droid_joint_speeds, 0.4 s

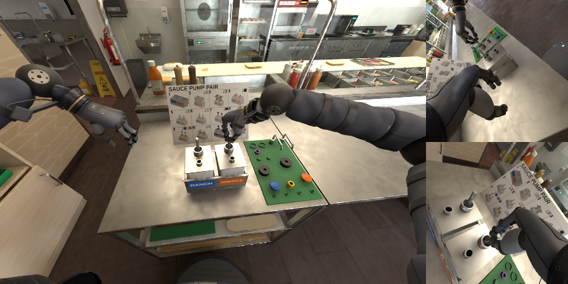R joints 93 39 -85 112 75 -62 33, 513 -36 206, 2 3 -100, 71 70 3, 4, tips 15 36 125, 24 53 126, 6 57 125, -10 43 56, -22 42 51. L joints 98 76 -85 102 126 -82 -57, 441 322 232, -1 0 -100, -10 100 0, 44, tips 15 -17 124, 23 -76 126, 6 -77 125, -10 -40 66, -21 -39 59. Torso joints 648. Base. Camera 131 5 562, 71 4 -71, 6 -100 0

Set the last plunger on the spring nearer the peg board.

[0.00, 0.00, 0.00, 0.00, 0.00, 0.00, 0.00, 0.75, 0.000, -0.030, 0.001, 0.001, 0.041, -0.001, 0.000, 0.034, 0.001, 0.001, -0.001, 0.008, 0.000, -0.004, 0.004, 0.00, 0.00, 0.00, 0.00, 0.00, 0.00, 0.00, 0.54, 0.000, 0.000, 0.000, 0.000, 0.000, 0.000, 0.000, 0.000, 0.000, 0.000, 0.000, 0.000, 0.000, 0.000, 0.000, 0.000, 0.000, 0.000, 0.000]
